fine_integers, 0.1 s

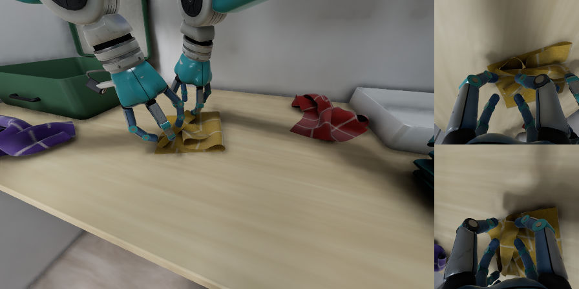R 565 93 852, 22 26 -94, -78 -53 -33, 42, tips 0 -28 123, 27 0 123, 0 28 123, -27 0 123. L 440 120 847, 14 -23 -96, 82 57 -2, 41, tips 0 27 123, 28 0 123, 0 -27 123, -27 0 123. Base. Head 2 36. Camera 165 3 1011, 81 3 -59, 4 -100 0
56452,9266,85196,-24825,12982,-1046,4165,0,-2752,12285,2732,0,12271,0,2754,12302,-2710,0,12278,44000,11977,84741,13329,25731,-2078,4113,0,2708,12307,2753,0,12341,0,-2745,12327,-2738,0,12336,0,0,0,355,6278

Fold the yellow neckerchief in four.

56243,8742,87230,-25041,13101,-948,4253,0,-2787,12284,2790,0,12268,0,2818,12298,-2767,0,12276,43956,12119,86383,13543,26153,-1743,4183,0,2722,12303,2820,0,12337,0,-2812,12323,-2796,0,12334,-1,0,0,355,6274
